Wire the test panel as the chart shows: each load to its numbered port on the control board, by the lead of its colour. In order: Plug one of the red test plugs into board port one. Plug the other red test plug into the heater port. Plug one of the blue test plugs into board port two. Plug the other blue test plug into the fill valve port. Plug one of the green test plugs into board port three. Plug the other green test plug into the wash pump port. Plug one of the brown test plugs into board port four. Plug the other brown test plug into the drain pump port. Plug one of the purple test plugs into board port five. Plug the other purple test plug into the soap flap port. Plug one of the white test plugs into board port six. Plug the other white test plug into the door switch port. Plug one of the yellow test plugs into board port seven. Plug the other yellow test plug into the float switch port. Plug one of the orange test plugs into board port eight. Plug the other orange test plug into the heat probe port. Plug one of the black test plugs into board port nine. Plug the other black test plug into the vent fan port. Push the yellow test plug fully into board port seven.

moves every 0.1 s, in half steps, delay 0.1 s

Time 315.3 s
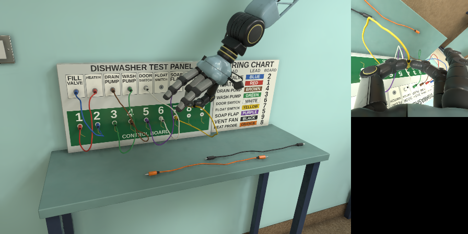C520 R510554442450586505436467431005t500483658i530591678m500511661r470591677e632419451

R438442589526542481500t500511494i500501499m500482489r500501500e412460477
R441456587522536482500t500513493i500503498m500480487r500503499e410474481
R447476581515530483500t500514491i500503499m500477485r500503499e413492489
R456500568510522486500t500516490i500503499m500475483e415498490
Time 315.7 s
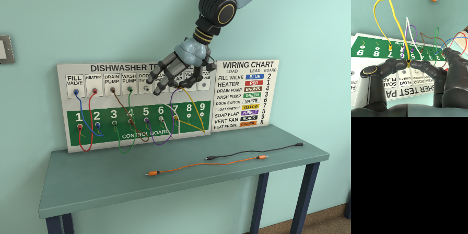C520 R498545460465589529417485447005t500483658i530592677m500511661r470593677e615414448

R463520554508514490500t500517488m500473480r500502499e426510495
R475532539506508494500e447524505
R484540527503504498500e465532512
R492534517e479526511
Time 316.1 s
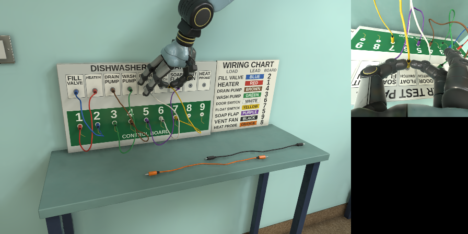C520 R492551469472590534412491452005t500483658i530594676m500511661r470594677e604418449

R495522508e488518507
R498510501e495508503
Rt500515491i500499501m500476484r500498501e498504501
Rt500511494i500496502m500481489r500495502
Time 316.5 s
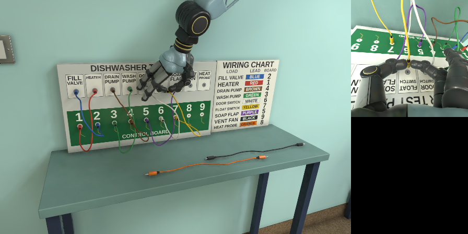C520 R492554470472590535413491452005t500483658i530594677m500511661r470594677e602420450

Rt500509495i500497501m500485491r500497501
Ri500499500r500499500
R499496506i500502499m500485491r500502499
R497492511502500499500
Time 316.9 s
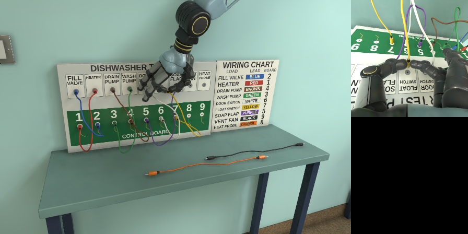C520 R492554470472590535413491452005t500483658i530592677m500511661r470592677e602420449

R495490515503500501500
R495492518t500510495i500502499m500483490r500502499
R493498516t500509495m500485491
R494502513
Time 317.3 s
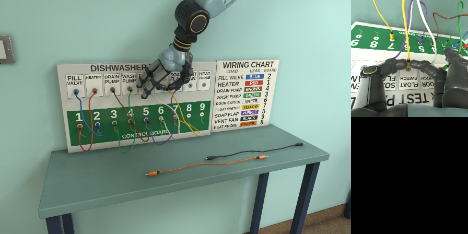C520 R491552474472589536413491452005t500483659i530594676m500511661r470594676e602420449

R494502509
R495500508
R496500505
R494498506
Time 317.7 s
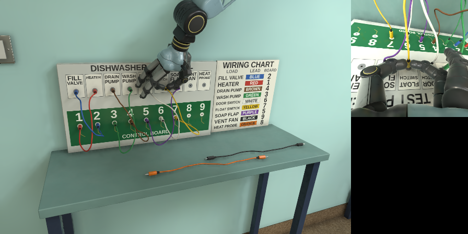C520 R489553475472589536413491452005t500483659i530594676m500511661r470594676e601421450

R493498507t500510494m500484490e498508504
R491498508t500512493m500481488e498508504
R493498507t500514492m500479486e497506502
R493498507t500515491m500476484e497504502
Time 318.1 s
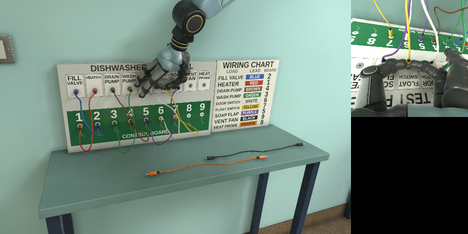C520 R488552476472589536412491453005t500483659i530594676m500511661r470594676e601421450

R494498506t500517490m500474482
Rt500518488m500472479
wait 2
R496498505t500513492m500479486
R497498502t500504498m500493497
R498500497503500501500t500499500m500500501
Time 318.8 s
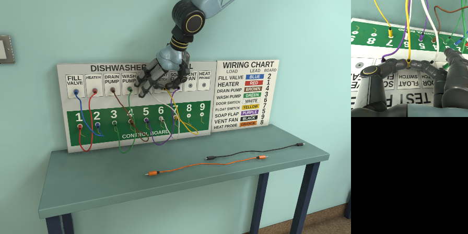C520 R488552476472589536412491453005t500483659i530594676m500511662r470594676e601422450

R499502491504500502500m500501500
R504506483504500502500t500499500
R508512479506500501500t500502499i500530481m500496498r500531481
R507512481507500503500t500508496i500527483m500487493r500528483
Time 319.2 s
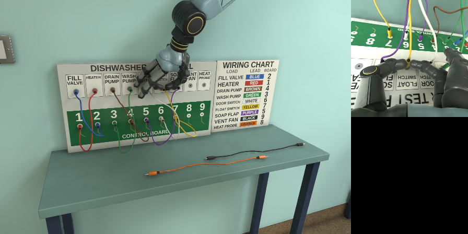C520 R489553474471588538412491452006t500482659i530596676m500511662r470595676e600421450

R503510486t500514492i500514491m500479486r500514492
R502506496t500516490i500493505m500477483r500494504
R500504500t500517490i500492506r500492506
R499502503t500517489i500492505m500476483r500493505
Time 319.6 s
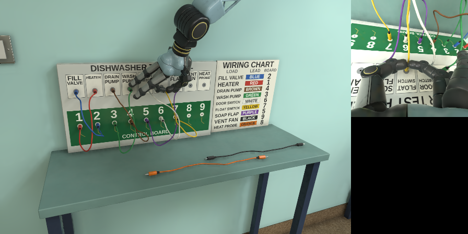C520 R489555472470586540413491452000t500484658i530616664m500507659r470616664e600421450

R499500506t500518489i500492505m500475482r500492505
R498500508i500492505r500492505
R496498512t500518488i500492505r500493504
R495498518i500492504m500474481r500494503
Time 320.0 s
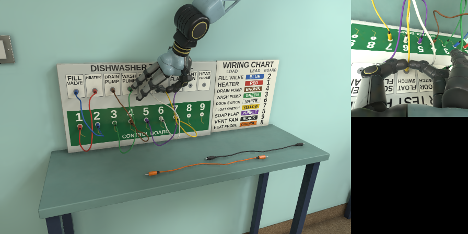C520 R489555472470587540412491452000t500484659i530604672m500507660r470605671e600421450

R495496522503498501500
R494496528i500495502r500495502
R490498530i500496502r500495502
R491498527500500500500r500495502
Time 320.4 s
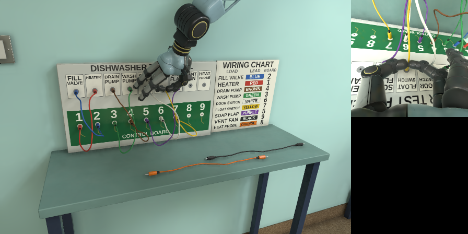C520 R489554473469586540413492452000t500484659i530597675m500507660r470599674e600421449

hold
R497500518
hold
hold
R497504511
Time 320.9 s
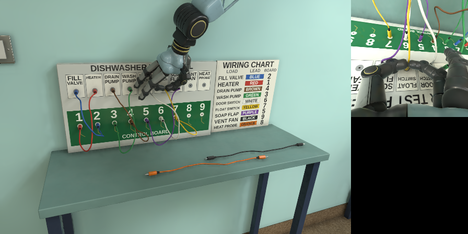C520 R489554474470586540413491452000t500484659i530594676m500507660r470595676e600421449

R499508503e503510505
R500508500
R502506499t500518488m500474482
R502504499t500512492i500508496m500483488r500507497
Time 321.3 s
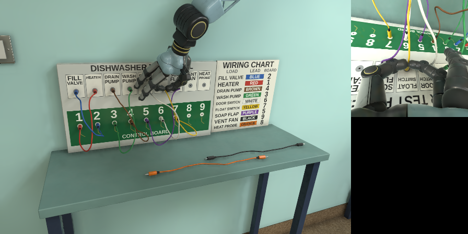C520 R489554474469586540413492452000t500484659i530594676m500507660r470595676e600421450

R503504498t500501498i500519490m500500496r500517491
Rt500493499i500522486m500513500r500522487
Rt500491500i500520486m500515501
Rt500491500m500516502r500514489
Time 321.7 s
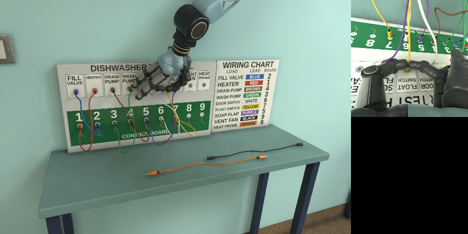C520 R489555474469586540413492452008t500482658i530614666m500513659r470614666e600422450

R500498500t500493500i500508493m500506501
Ri500503497m500501500
Ri500502498
Ri500504496
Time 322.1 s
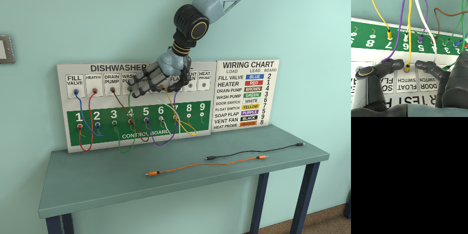C520 R489554473469586540413492452025t500475657i530622660m500522660r470624657e600421450

hold
R505494497
R509486492t500499501
R513472483t500500501i500503498
R515460474500498500500
